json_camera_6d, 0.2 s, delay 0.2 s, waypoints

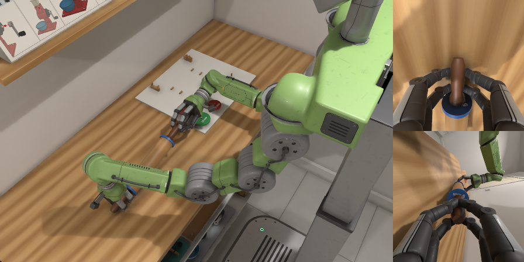R -70 -16 1460, -55 74 -38, -30 -61 -74, 0, tips 19 -6 147, 18 5 146, -18 6 146, -18 -5 146. L -265 240 1325, 8 54 84, -83 -43 36, 20, tips 18 16 146, 18 -20 145, -18 -19 146, -18 15 145. Base. Camera 1171, 1 -67 -74
{"right": {"position": [-0.070, -0.016, 1.460], "rotation": [0.779, 0.294, -0.554, -0.297, -0.605, -0.739], "gripper": 0.000, "thumb": [0.019, -0.006, 0.147], "index": [0.018, 0.005, 0.146], "middle": [-0.018, 0.006, 0.146], "ring": [-0.018, -0.005, 0.146]}, "left": {"position": [-0.265, 0.240, 1.325], "rotation": [-0.553, 0.722, -0.416, -0.830, -0.429, 0.358], "gripper": 0.020, "thumb": [0.018, 0.016, 0.146], "index": [0.018, -0.020, 0.145], "middle": [-0.018, -0.019, 0.146], "ring": [-0.018, 0.015, 0.145]}, "base": [0.000, 0.000, 0.000]}

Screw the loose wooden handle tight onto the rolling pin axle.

{"right": {"position": [-0.071, -0.015, 1.460], "rotation": [0.246, -0.291, -0.925, -0.796, -0.605, -0.021], "gripper": 0.000, "thumb": [0.018, 0.003, 0.143], "index": [0.018, -0.007, 0.140], "middle": [-0.018, -0.005, 0.141], "ring": [-0.018, 0.005, 0.141]}, "left": {"position": [-0.262, 0.246, 1.331], "rotation": [-0.550, 0.728, -0.408, -0.830, -0.423, 0.364], "gripper": 0.006, "thumb": [0.018, -0.006, 0.134], "index": [0.018, 0.012, 0.130], "middle": [-0.018, 0.014, 0.129], "ring": [-0.018, -0.015, 0.129]}, "base": [0.000, 0.000, 0.001]}
